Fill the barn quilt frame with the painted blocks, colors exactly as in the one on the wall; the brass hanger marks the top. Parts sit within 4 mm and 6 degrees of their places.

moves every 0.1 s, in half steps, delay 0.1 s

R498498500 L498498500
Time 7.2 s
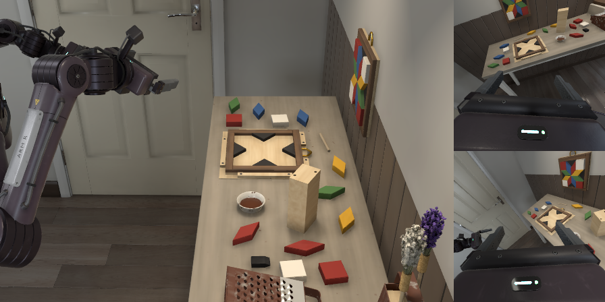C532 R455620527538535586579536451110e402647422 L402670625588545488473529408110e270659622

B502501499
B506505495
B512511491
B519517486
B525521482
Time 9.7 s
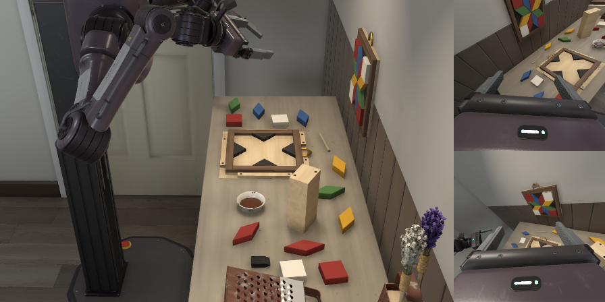C532 R516620569574535557545536418110e418647502 L517670680571545446431528433110e399659741

B509507494
hold
hold
hold
hold
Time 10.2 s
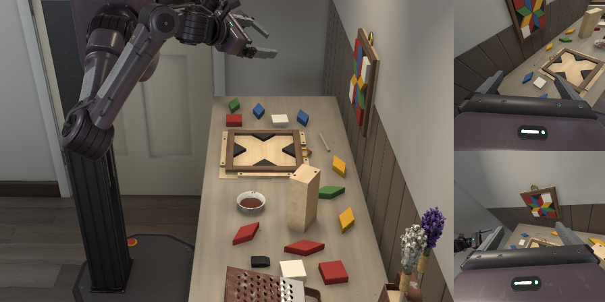C532 R516620568575535556545536418110e419647503 L518670680571545446431529434110e402659743

hold
hold
hold
hold
hold
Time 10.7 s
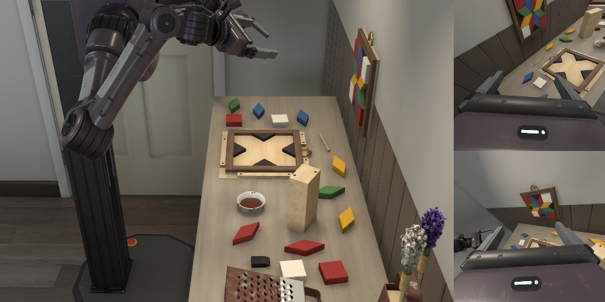C532 R517620569575535556545536418110e419647503 L519670680571545446431529434110e402659743

hold
L493512494502506502460
L487530487505514507500
L482544479508520512500
L477554474509524514500
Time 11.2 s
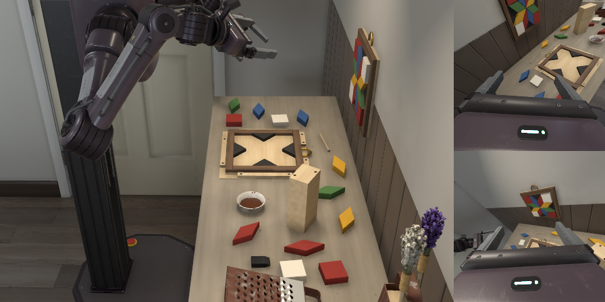C532 R517620569575535556545536418110e419647503 L517676677563550441424527441102e406657746

L472560471509528516500
L470562470509530516500
L470562470511530517500
L472562471511530517500
L473558473509528516500
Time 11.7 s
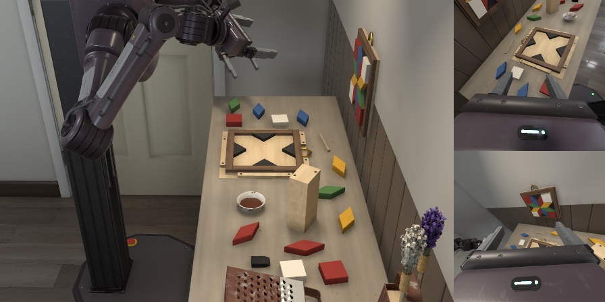C532 R517620569575535556545536418110e419647503 L509695668533565432406516470070e421647754

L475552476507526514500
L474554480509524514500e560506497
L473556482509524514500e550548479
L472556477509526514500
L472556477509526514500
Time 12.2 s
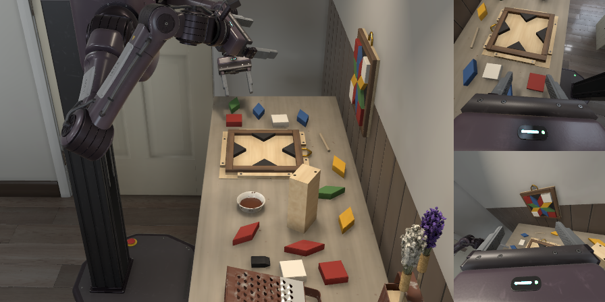C532 R517620569575535556545536418110e419647503 L503710662509573432400505492070e437651753

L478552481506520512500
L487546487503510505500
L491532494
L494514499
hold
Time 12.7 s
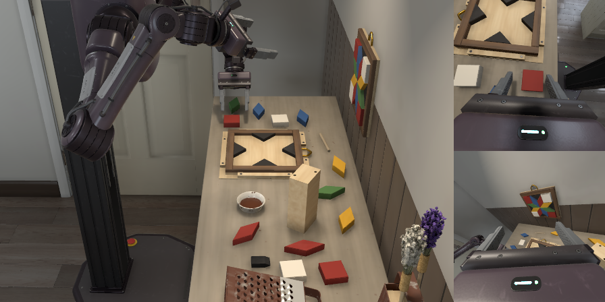C532 R517620569575535556545536418110e419647503 L500720659499575434400500502070e441659748

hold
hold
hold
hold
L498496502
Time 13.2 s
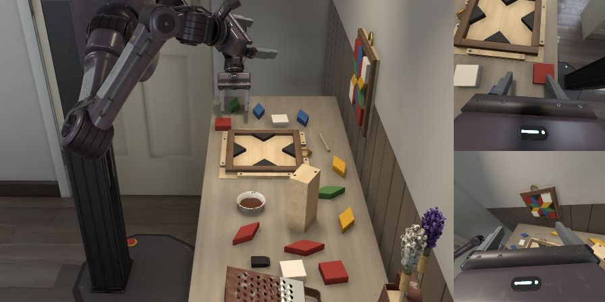C532 R517620569575535556545536418110e419647503 L500720659499575434400500502070e441659748

hold
hold
hold
L484502490
L468504480500498502500
L453510473
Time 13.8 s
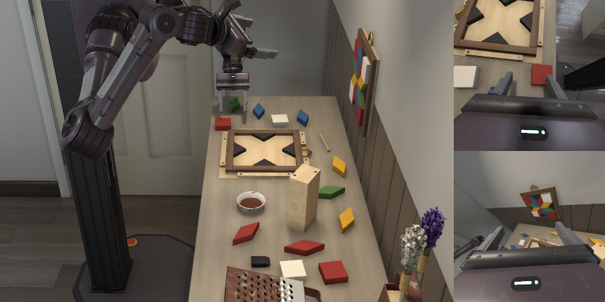C532 R517620569575535556545536418110e419647503 L496721656499575434400499501070e440659748

L449516470500498500500
L468526480
L489532495
L500520502
L500506502
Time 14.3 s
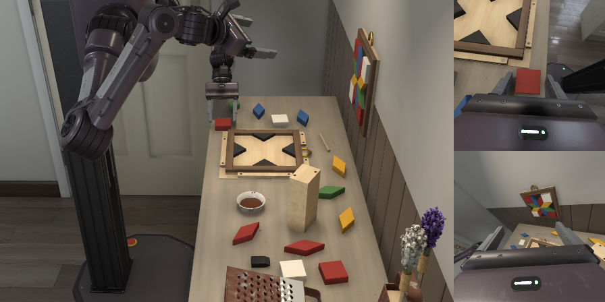C532 R517620569575535556545536418110e419647503 L490727653499575434400500500070e436661747

hold
hold
hold
hold
L498500502500500500460
L500500502500500500460
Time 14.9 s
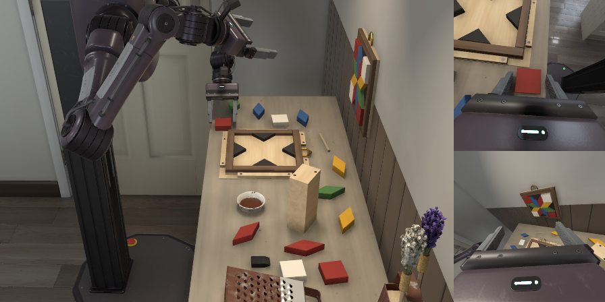C532 R517620569575535556545536418110e419647503 L490727653499575434400499500070e436661747

L498500502500498500460
L498498500
L498498500500500500460
L498498500500500500460
L498500502500500500490
L500500502500500500490
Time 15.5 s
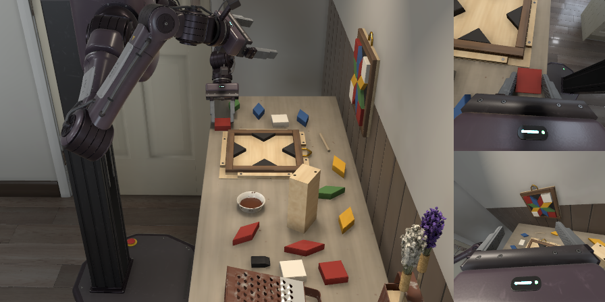C532 R517620569575535556545536418110e419647503 L490727652500575434400499500053e436661747

L498498502500500500490
Re512508503
Re521516505
R498500502500500500460e521516507 L500498500
R506514501498504502460e512506503 L500482500
R518534504495506505460 L498462500
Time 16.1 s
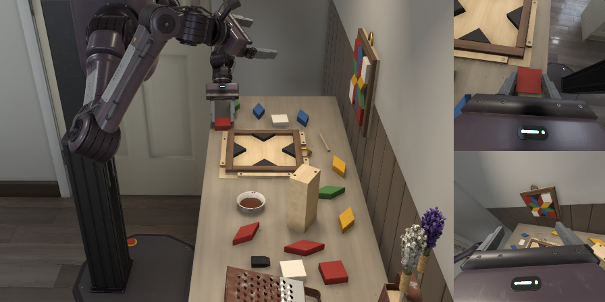C532 R518623569575537554543535417110e423651505 L490724652500575434400499500053e437660748

R529554507492510506500 L501444486
R537570507490514508500e503486495 L508432465498502500500
R544584506488516509460e506476491 L514444440
R548588505487516511470 L519466418500502500500
R543584502490516510500 L520484414
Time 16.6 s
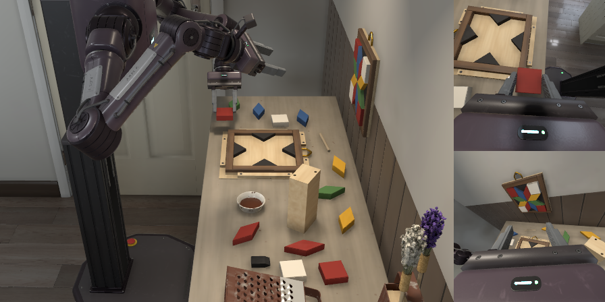C532 R531644571578549540528529409054e424643502 L494711637499575434400499501053e446666741

R537572498490516508500e524456487 L518494422500502500500
R531568499490514508500e539494501 L515496427e558524446
R536574496490516508500e552540516 L518498420500502498500e563520441
R544586498488516509500 L523500411e561524424
R546592494487516511500 L524500403500502500500e555522414
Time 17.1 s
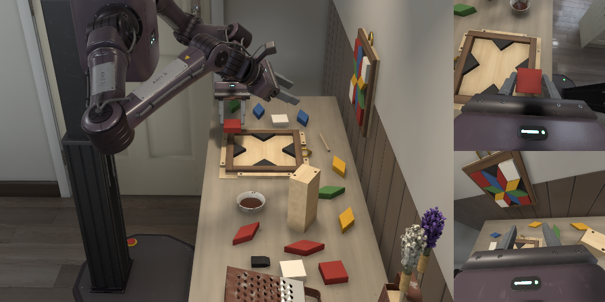C532 R543667570578559522512521403054e435646504 L500711613498575434400499503053e463675723

R545592492487516511500 L522500404e549516413
R542592487487518511500 L518506412
R539588482487518511500 L515512425498502500500
R538588476487518511500 L511518451
R539588472487518511500 L505524479
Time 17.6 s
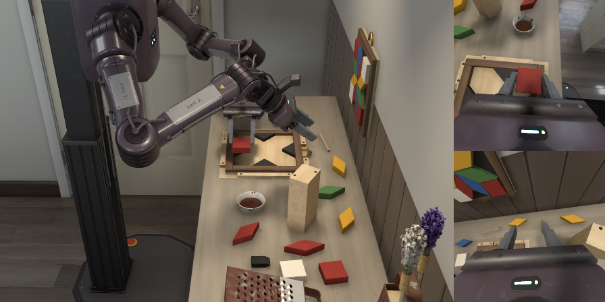C532 R554690565573569504495511401054e445659513 L505714594496575434400499505053e473678703

R538588470487518511500 L501516494
R536586469488516509500
R533580473490512506500
R526572477495506503500
R516556485
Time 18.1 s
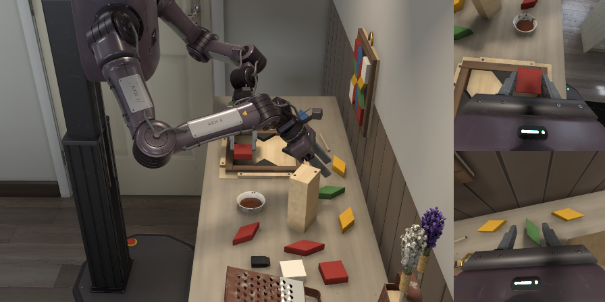C532 R564716557566574488483500402054e452664520 L505716593497575434400499504053e473678703

R508540494500502498500
R502518498
hold
hold
hold
R498498502
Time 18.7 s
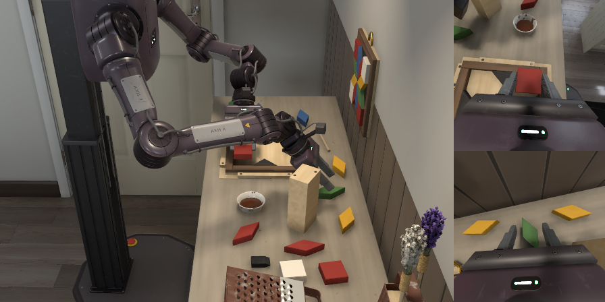C532 R565720556566574488482500402054e452664520 L505716593497575434400499504053e472678703

hold
R495496503
hold
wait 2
R500512502 L495506503
R500526502498498500500 L495514503500498500500
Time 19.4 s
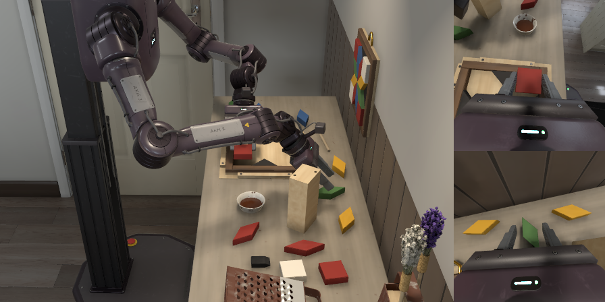C532 R565721556566574488482500402054e452664520 L505717593497575434400499504053e472678703

R500530502 L497518503
R500526502 L497516503
R499514504 L497516503
L497516503
L498514502
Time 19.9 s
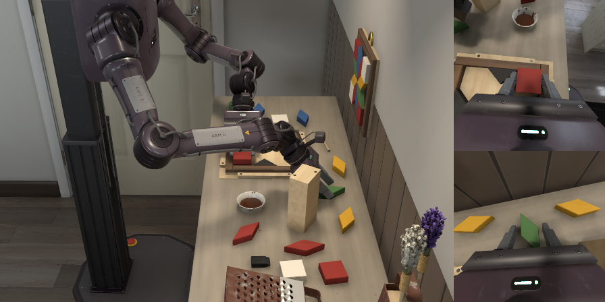C532 R565727556567574488483500402054e452665521 L505722593497575434400499503053e471679703

L498514502
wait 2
R498498502
hold
R498498502500500500460 L500498502500500500510
R498498502500500500460 L500498502500500500508
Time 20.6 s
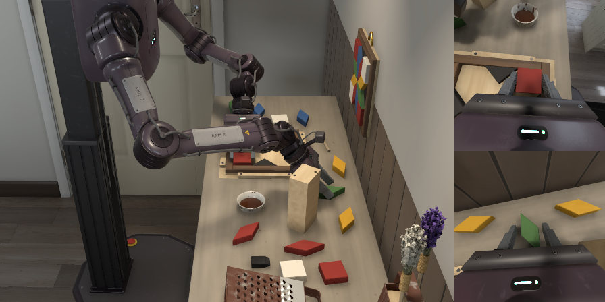C532 R565727556567574488483500402054e452665521 L505724593497575434400499503053e470680703

R498498502500500500460
hold
hold
R498498502500500500460
hold
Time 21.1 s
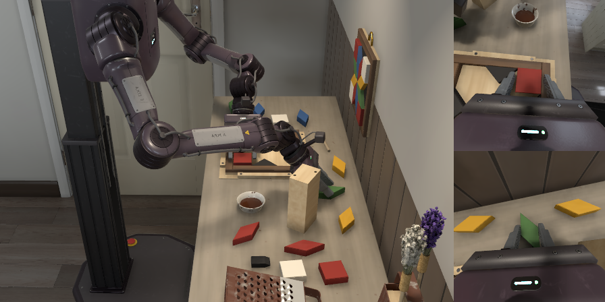C532 R565727556567574488483500402036e452665521 L505724593497575434400499503061e470680703

hold
R498494502 L497496503
R498476502 L497478503
R497454505500498500500 L497458512500500498493
R484438517500492500500 L497452540500498498500e499492524
R468432532500484500500 L494456570500496500500
R452448547500474500500e479490483 L493472593500494500500
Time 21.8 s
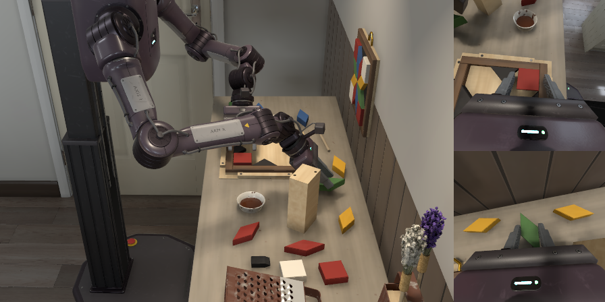C532 R562715559567574493489500401036e450662518 L505714601499575434400500502054e469678710

R440470556498466500500e472490479 L492488605500494500500
R437486561500464500500 L494496607500494500500
R437496561500464500500 L494498607500494500500
R435500561500464500500 L494500607500492500500
R435500561500464500500 L494500607500492500500
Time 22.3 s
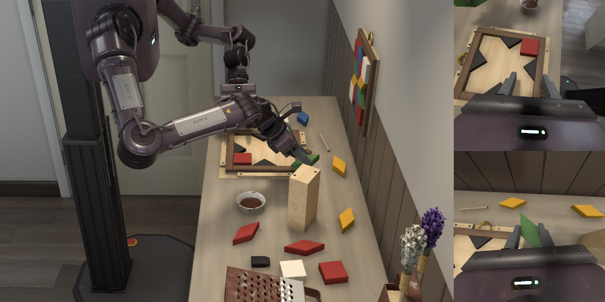C532 R547711574567574513519499402036e442658511 L503713628503575434400500496054e456670734

R435500561500464500500 L494500605500494500500e443448571
R435500561500464500500 L494500605500494500500e444440565
R433500559502464500500 L494500605500492500500e447426562
R433502559502464500500 L496500608500492500500
R438510556500466500500 L494502607500494500500
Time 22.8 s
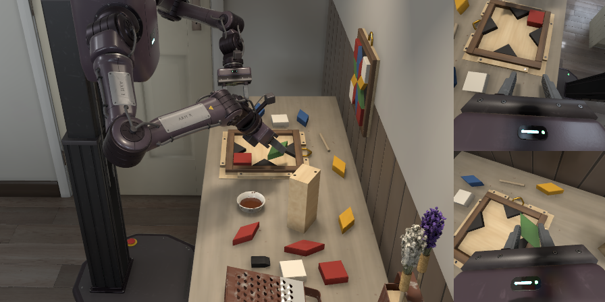C532 R526711592557574537555500416036e437655508 L502713661508576435401500488054e440649753

R446518547500472500500 L494504605500494500500
R462526532500480500500 L496512598500494500500
R478528515500488500500 L495520583500494500500
R490518506 L495526556
L497528530500498500500
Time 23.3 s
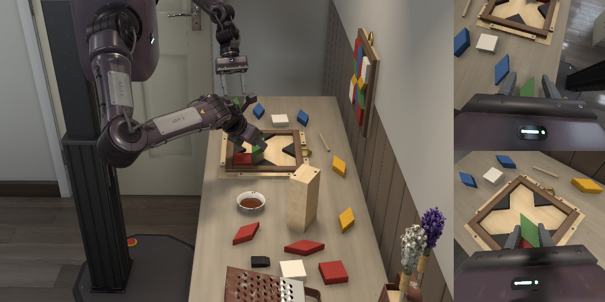C532 R518717600550574546568499427036e436656509 L501716684511576435401500483054e438621760

L497518512
hold
hold
L496498499
hold
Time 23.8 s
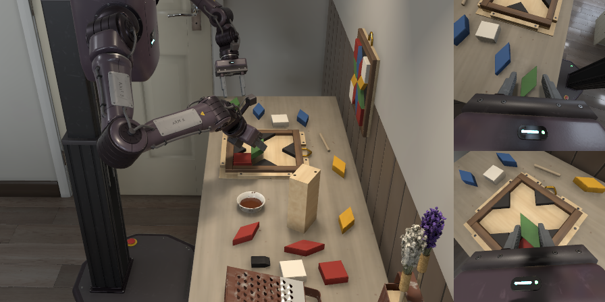C532 R518717600550574546568499427036e436656509 L501720687511575435402500483054e437623760

hold
hold
R498500498
L496496499
hold
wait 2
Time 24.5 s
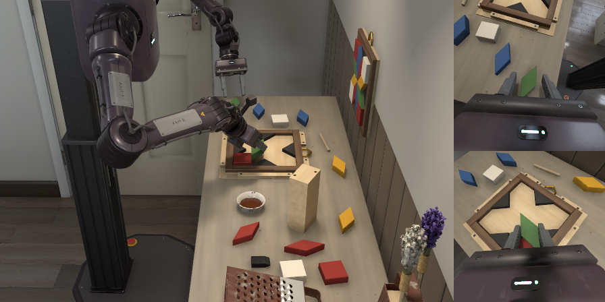C532 R518717600550574546568499427036e436656509 L501720687511575435402500482054e437622760

R498506498 L496514499500498498500
R500516498 L495528497
R500520500 L495532497
R498520500 L497528497
R498518500 L498516500
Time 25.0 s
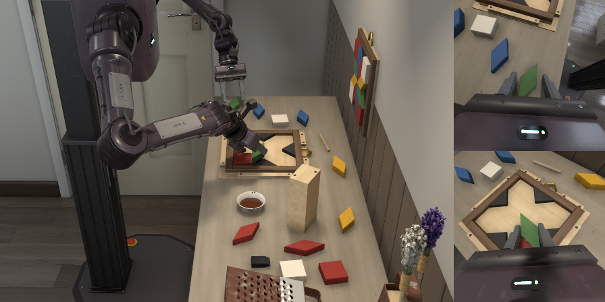C532 R518722600550574545568499427036e435658510 L500727686512575435402500482054e435632759

R498516498 L498504500
R498510498
hold
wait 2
R498498500500500500510 L498498500500498500460
R498498500500500500509 L498498500500498500460
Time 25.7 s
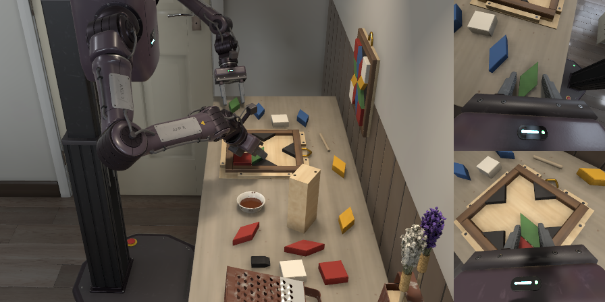C532 R518724600550574545568499427036e435659510 L500727686512575435402500481054e435633759

L498498500500500500460
hold
hold
L496498499500500500460
hold
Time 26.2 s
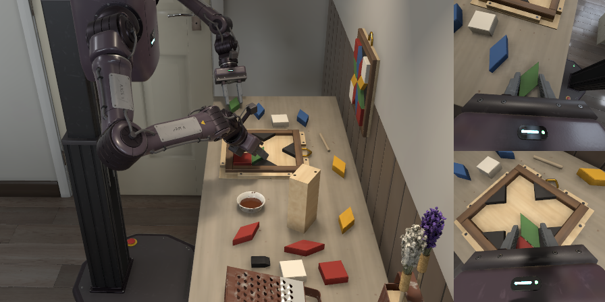C532 R518724600550574545568499427045e435659510 L500727686512575435402500481037e435633759

hold
R498488498 L498486500
R498468498500502500500 L500468502
R508458492500510500509 L502448492
R523460479500520500500 L506432475500502500500
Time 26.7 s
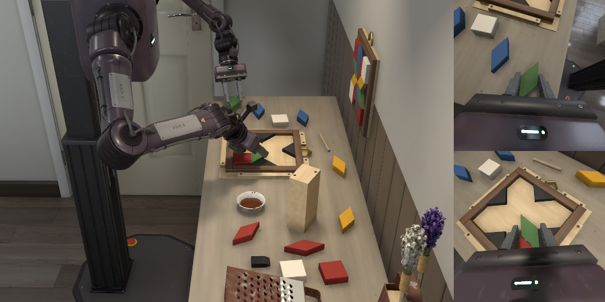C532 R519718599551574544565499424045e436657509 L501721686513575436402500481037e437625760

R531470474500526498500 L511438460500504500500
R528482476500526498500 L518462449500506500500
R525490479500522500500 L519480443498506500500
R528492478500524500500 L523486436498506500500
R533494471500530500500 L531494419500508500500
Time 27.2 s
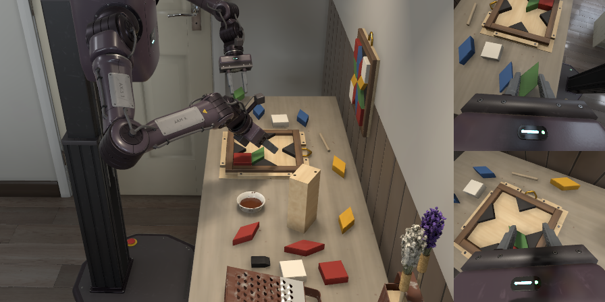C532 R527714593560574532548499412054e437658510 L506711673510575435401500485037e438644756

R539498466500534500500 L534498405502510500500
R539500466500534498500 L535496401502510498500
R537498465500534498500 L536496404500510498500
R535496465500536500500 L536498406500510500500
R534498467500536500500 L534498407500510500500
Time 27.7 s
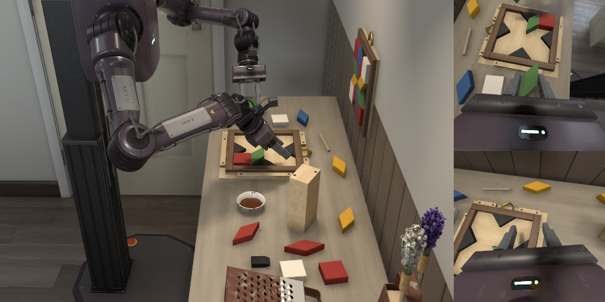C532 R539713583567573509514500401054e441663515 L517711645503575434400500496037e459665737

R534498467500534498500 L534500407500508498500e579510434
R533498464500534498500 L533506411500508498500e572500437
R531498462500534500500 L531512421500508500500
R531498464500534500500 L522522439
R529498464498534500500 L512528466498502500500
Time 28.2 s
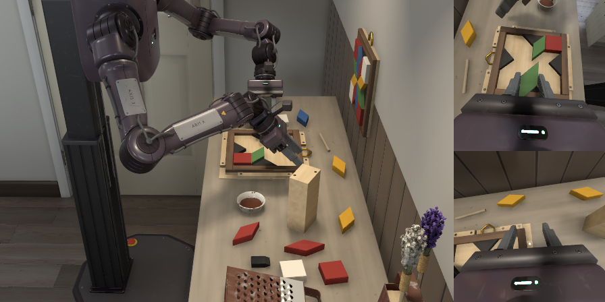C532 R548713574567573489484500401054e446669521 L526713623498576435400500503037e476667719

R527496463498536500500 L503524486
R525496463500536498500 L500512500
R523498462500534498500 L498502502500500498500
R524498460498534500500 L498498502
R522498460498534500500
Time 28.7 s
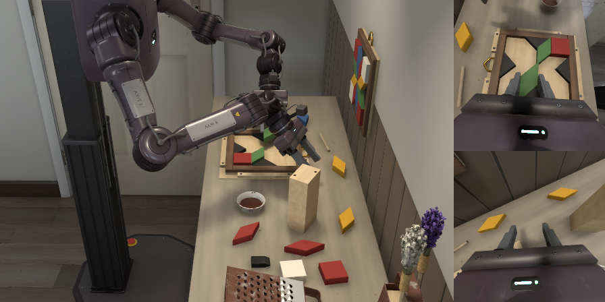C532 R556713563560573467452500412054e452672528 L527718620498575434400501504037e476668718

R520498457500534500500
R518496457500534500500
R516496458500534500500
R516498457498534498500
R515498454498534498500
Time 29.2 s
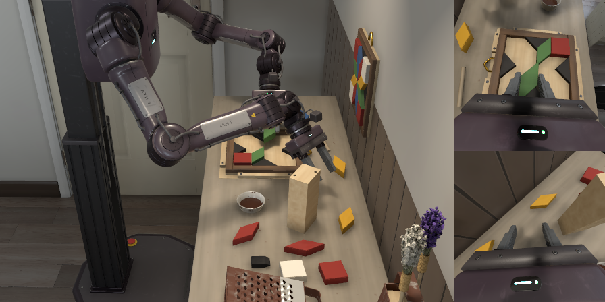C532 R562713550544573447423500436054e460672534 L527718620498575434400501504037e476668718

R514498456500534500500
R512498456500536500500
R512498458498534500500
R512500458498534500500
R512502456500534500500
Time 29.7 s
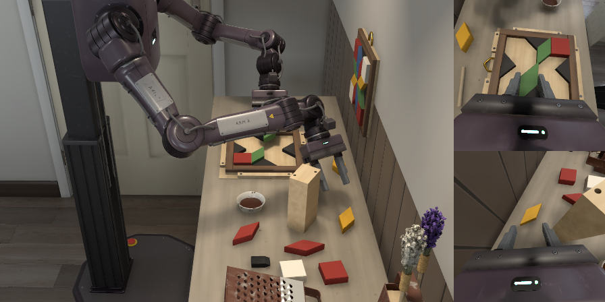C532 R567714537524572435406499465054e469669540 L527718620498575434400501504037e476668718

R512504458500534498500
R509506459498532498500
R509510463498530500500
R507516471500526500500
R504522481500518500500
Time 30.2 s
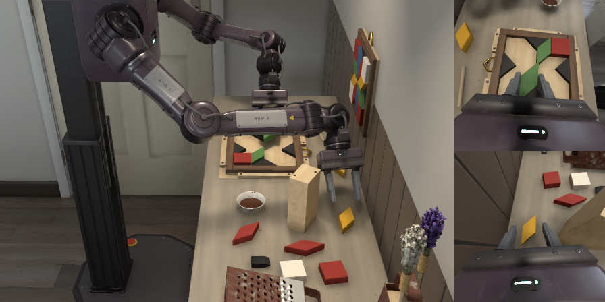C532 R570716527505572431400500493054e480662548 L527718620498575434400501504037e476668718

R500518490500508500500
R497506495500502498500
hold
R494498499500500500500
hold
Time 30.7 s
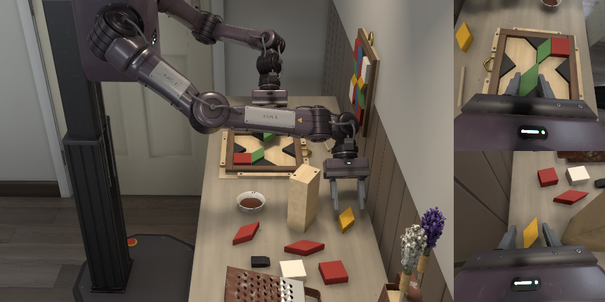C532 R571720524501572431400500499054e482661551 L527718620498575434400501504037e476668718

R497498503
hold
hold
R495498503
hold
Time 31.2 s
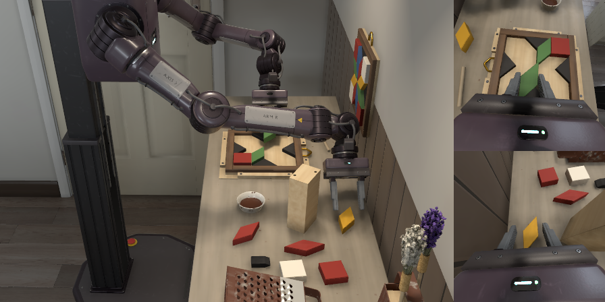C532 R571720525501572431400500499054e482661551 L527718620498575434400501504037e476668718

hold
hold
R496510499 L500502502
R495524497 L502506500
R494528499 L500512500
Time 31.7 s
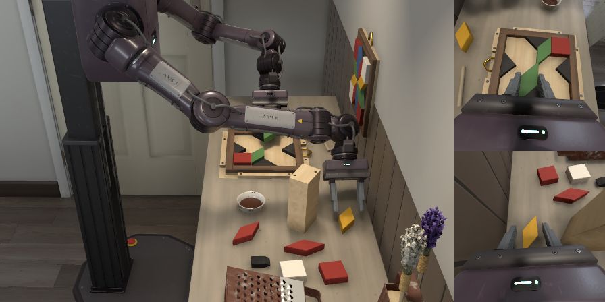C532 R570724524501572431400500499054e482661552 L528719620498575434400501504037e476668718

R496526501 L498514502
R498514502 L498516502
L498516502
L498514500
R494498501 L498514500
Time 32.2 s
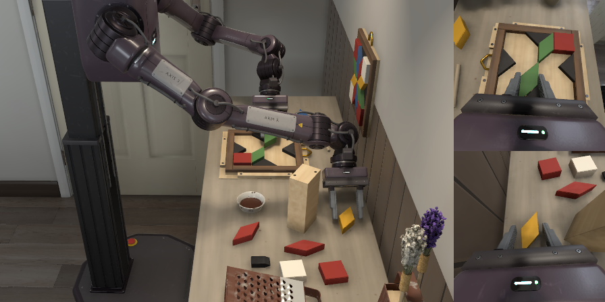C532 R571727525501572431400500499054e483660554 L528723620498575434400501504037e476669717

L498508502
hold
hold
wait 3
R494496499
hold
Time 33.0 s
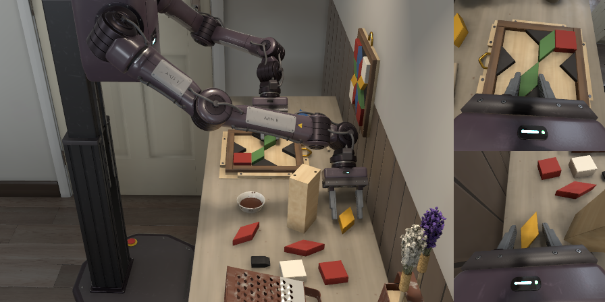C532 R571727524501572431400500499054e483661554 L527724620498575434400501504037e475670717

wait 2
R496496501500500500460 L498498500500500500510
R496496501500500500460 L498498500500500500509
R496496501500500500460
R496498501500500500460
R496498501500500500462
